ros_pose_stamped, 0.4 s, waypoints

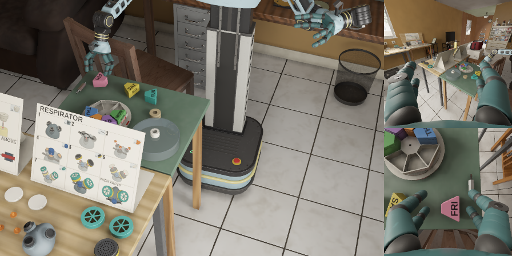R 312 -495 93, 47 -3 -88, -8 -100 -1, 74, tips 19 -45 131, 19 45 131, -19 45 131, -19 -45 131. L 289 349 442, 58 -81 -7, -81 -58 -2, 112, tips 19 66 131, 19 -66 131, -19 -66 131, -19 66 131. Base. Camera 1819 370 1451, -67 -20 -71, -28 96 0
right_pose: {position: {x: 0.3121, y: -0.4948, z: 0.0929}, orientation: {x: 0.969, y: -0.041, z: 0.242, w: 0.006}}
right_gripper: {position: 0.0739}
right_thumb: {thumb_x: 0.0186, thumb_y: -0.0452, thumb_z: 0.1310}
right_index: {index_x: 0.0186, index_y: 0.0449, index_z: 0.1314}
right_middle: {middle_x: -0.0186, middle_y: 0.0451, middle_z: 0.1313}
right_ring: {ring_x: -0.0186, ring_y: -0.0451, ring_z: 0.1311}
left_pose: {position: {x: 0.2889, y: 0.3492, z: 0.4418}, orientation: {x: 0.647, y: -0.342, z: 0.610, w: 0.305}}
left_gripper: {position: 0.1117}
left_thumb: {thumb_x: 0.0186, thumb_y: 0.0661, thumb_z: 0.1310}
left_index: {index_x: 0.0186, index_y: -0.0662, index_z: 0.1310}
left_middle: {middle_x: -0.0186, middle_y: -0.0662, middle_z: 0.1310}
left_ring: {ring_x: -0.0186, ring_y: 0.0662, ring_z: 0.1310}
base: {forward: 0.0000, left: 0.0000, turn_left: 0.000}

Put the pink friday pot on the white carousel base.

right_pose: {position: {x: 0.3088, y: -0.4979, z: 0.0829}, orientation: {x: 0.970, y: -0.045, z: 0.237, w: 0.010}}
right_gripper: {position: 0.0740}
right_thumb: {thumb_x: 0.0186, thumb_y: -0.0453, thumb_z: 0.1310}
right_index: {index_x: 0.0186, index_y: 0.0450, index_z: 0.1314}
right_middle: {middle_x: -0.0186, middle_y: 0.0446, middle_z: 0.1312}
right_ring: {ring_x: -0.0186, ring_y: -0.0455, ring_z: 0.1311}
left_pose: {position: {x: 0.2892, y: 0.3496, z: 0.4410}, orientation: {x: 0.647, y: -0.341, z: 0.610, w: 0.305}}
base: {forward: 0.0000, left: -0.0001, turn_left: 0.000}
